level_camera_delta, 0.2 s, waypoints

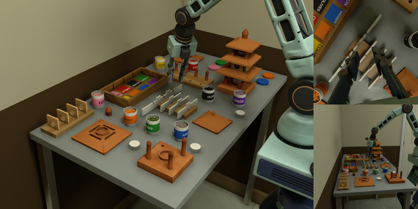R 99 620 1281, -7 97 25, 96 0 29, 33. Base. Camera 748, 2 51 86, 100 -4 0

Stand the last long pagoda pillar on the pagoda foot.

R496500605503494502499 B500500500
